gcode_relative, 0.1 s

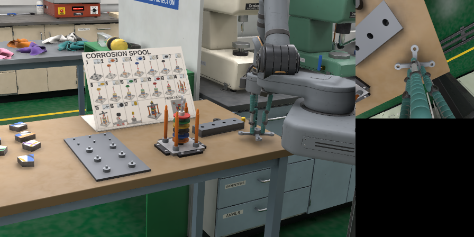R 304 -256 841, 0 1 -100, -46 -89 -1, 29. Camera -2 1298 1401, 35 -88 -32, -93 -37 3

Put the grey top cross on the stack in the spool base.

G91 G1 X13.5 Y12.7 Z12.6 A0.0 B-0.1 C-1.3 S23.3
